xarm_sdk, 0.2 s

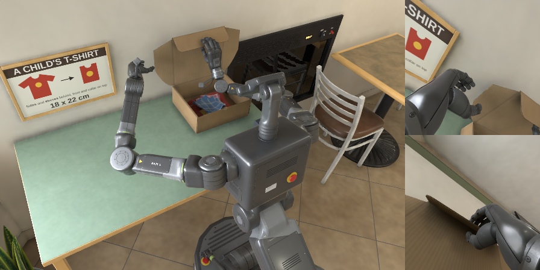R 705 -121 335, 97 0 23, -23 -1 97, 21, tips 16 34 122, 21 69 125, 4 70 125, -12 70 122, -27 67 109. L 693 182 311, 41 -87 -26, -91 -42 0, 46, tips 15 -16 124, 21 -78 126, 4 -78 125, -12 -78 121, -27 -81 110. Base. Camera -514 648 1157, 59 -39 -71, -51 -86 4
right.set_servo_cartesian([705.1, -121.4, 334.9, 76.7, -0.3, 90.1])
right.set_gripper_position(187)
right.move_thumb(15.7, 33.5, 122.5)
right.move_index(21.2, 69.2, 125.4)
right.move_middle(3.8, 70.1, 124.9)
right.move_ring(-12.4, 69.7, 121.6)
right.move_little(-27.3, 66.6, 109.1)
left.set_servo_cartesian([692.9, 182.4, 311.0, 179.4, -74.7, -64.5])
left.set_gripper_position(412)
left.move_thumb(15.0, -16.3, 124.3)
left.move_index(20.8, -77.6, 125.6)
left.move_middle(4.1, -78.0, 125.2)
left.move_ring(-12.0, -78.2, 121.3)
left.move_little(-27.4, -80.7, 109.5)
base.move(0.0, 0.0, 0.0)

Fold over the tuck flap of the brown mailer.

right.set_servo_cartesian([708.5, -120.8, 330.8, 76.3, 0.2, 90.2])
right.set_gripper_position(49)
right.move_thumb(15.7, 35.5, 122.5)
right.move_index(21.2, 63.2, 124.4)
right.move_middle(3.8, 67.1, 124.9)
right.move_ring(-12.3, 69.4, 121.5)
right.move_little(-27.4, 66.4, 109.1)
left.set_servo_cartesian([693.0, 182.2, 311.0, 179.4, -74.7, -64.4])
left.move_thumb(15.1, -16.2, 124.3)
left.move_index(20.7, -78.1, 125.5)
left.move_middle(4.1, -78.3, 125.2)
left.move_ring(-12.0, -78.5, 121.3)
base.move(0.0, 0.1, 0.0)
